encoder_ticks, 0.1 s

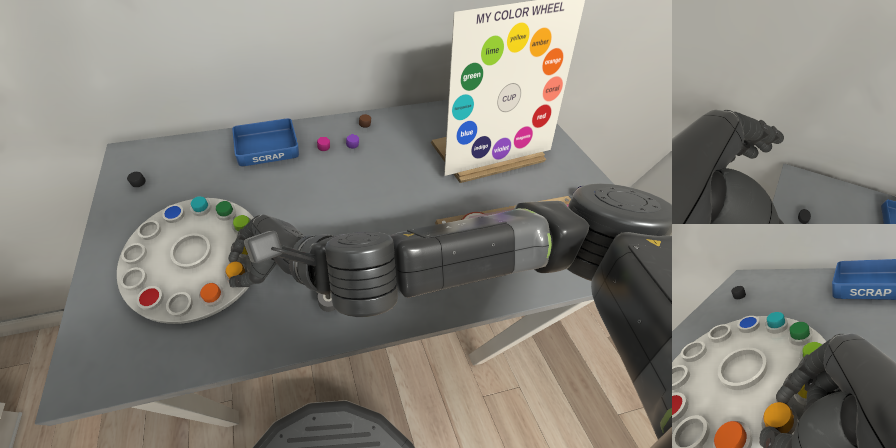R joints 76 25 -90 128 22 -60 119, 375 121 32, -11 70 -70, 99 17 1, 13, tips 16 27 124, 16 66 125, 7 45 63, -11 43 56, -22 42 51. L joints 41 77 14 122 77 -87 84, 456 375 298, 45 -55 -70, -77 -64 0, 96, tips 15 12 123, 21 -106 124, 4 -106 125, -13 -107 122, -28 -104 102. Torso joints 185. Base. Camera 150 -3 456, 57 -5 -82, -7 -100 1
2917,2334,1028,3501,2297,1363,3398,13,16,27,124,16,66,125,7,45,63,-11,43,56,-22,42,51,2517,2918,2208,3430,2922,1063,3006,96,15,12,123,21,-106,124,4,-106,125,-13,-107,122,-28,-104,102,185,0,0,2048

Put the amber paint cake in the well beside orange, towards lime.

2924,2363,1038,3519,2312,1364,3393,23,16,18,124,16,75,125,7,44,66,-11,43,58,-22,41,51,2518,2919,2207,3431,2922,1063,3006,96,15,12,123,21,-106,124,4,-106,125,-13,-107,122,-28,-104,102,185,0,0,2048
